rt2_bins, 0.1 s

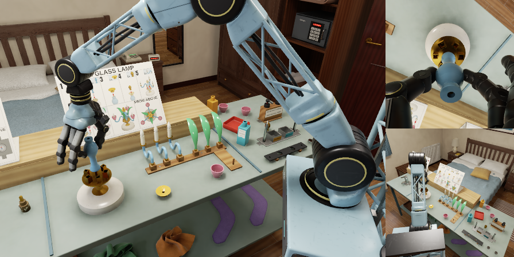R 813 11 1084, 1 4 -100, 29 96 4, 36, tips 0 -31 175, 30 95 176, 0 28 177, -30 94 177. Base. Camera 283 652 1651, 22 -81 -54, -96 -27 1

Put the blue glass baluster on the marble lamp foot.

0 128 128 121 128 128 128 219 128 128 128 128 128 128 128 128 128 128 128 128 128 128 128
